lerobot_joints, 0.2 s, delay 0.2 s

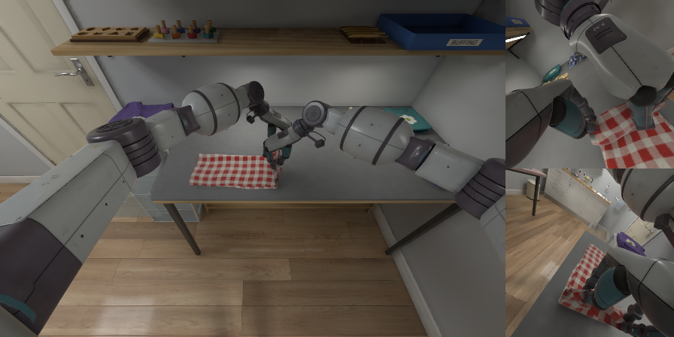R joints 79 41 -74 89 100 -59 -51, 700 -87 907, -1 4 -100, 5 100 4, 0, tips 21 44 154, 30 60 154, 4 58 153. L joints 88 13 -81 56 105 -60 -57, 815 -112 908, -1 -3 -100, -2 100 -3, 0, tips 23 -49 154, 31 -66 156, 5 -62 153. Torso joints 522. Base. Head 0 49. Camera 162 -1 1494, 66 0 -75, 0 -100 0
{"right_j1.pos": 79.0, "right_j2.pos": 41.2, "right_j3.pos": -74.3, "right_j4.pos": 88.7, "right_j5.pos": 99.8, "right_j6.pos": -59.0, "right_j7.pos": -51.5, "right_grip.pos": 0, "right_thumb_x.pos": 20.6, "right_thumb_y.pos": 44.0, "right_thumb_z.pos": 153.9, "right_index_x.pos": 30.0, "right_index_y.pos": 60.5, "right_index_z.pos": 154.2, "right_middle_x.pos": 4.0, "right_middle_y.pos": 57.8, "right_middle_z.pos": 153.1, "left_j1.pos": 88.0, "left_j2.pos": 12.6, "left_j3.pos": -80.9, "left_j4.pos": 55.5, "left_j5.pos": 104.7, "left_j6.pos": -59.6, "left_j7.pos": -57.0, "left_grip.pos": 0, "left_thumb_x.pos": 23.1, "left_thumb_y.pos": -49.2, "left_thumb_z.pos": 153.7, "left_index_x.pos": 31.0, "left_index_y.pos": -66.4, "left_index_z.pos": 155.8, "left_middle_x.pos": 5.5, "left_middle_y.pos": -61.6, "left_middle_z.pos": 153.2, "t1.pos": 522.4, "forward.pos": 0.0, "left.pos": 0.0, "turn_left.pos": 0.0, "pan.pos": 0.0, "tilt.pos": 48.8}

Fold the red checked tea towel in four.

{"right_j1.pos": 81.4, "right_j2.pos": 37.8, "right_j3.pos": -76.1, "right_j4.pos": 88.8, "right_j5.pos": 98.0, "right_j6.pos": -58.5, "right_j7.pos": -46.7, "right_grip.pos": 0, "right_thumb_x.pos": 26.7, "right_thumb_y.pos": 85.4, "right_thumb_z.pos": 134.4, "right_index_x.pos": 27.9, "right_index_y.pos": 35.2, "right_index_z.pos": 141.4, "right_middle_x.pos": 7.0, "right_middle_y.pos": 47.3, "right_middle_z.pos": 147.2, "left_j1.pos": 87.8, "left_j2.pos": 17.5, "left_j3.pos": -79.1, "left_j4.pos": 58.6, "left_j5.pos": 106.1, "left_j6.pos": -61.2, "left_j7.pos": -59.0, "left_grip.pos": 0, "left_thumb_x.pos": 26.3, "left_thumb_y.pos": -89.2, "left_thumb_z.pos": 134.0, "left_index_x.pos": 27.9, "left_index_y.pos": -38.0, "left_index_z.pos": 141.9, "left_middle_x.pos": 6.8, "left_middle_y.pos": -51.4, "left_middle_z.pos": 147.0, "t1.pos": 522.6, "forward.pos": 0.0, "left.pos": 0.0, "turn_left.pos": 0.0, "pan.pos": -0.2, "tilt.pos": 48.8}
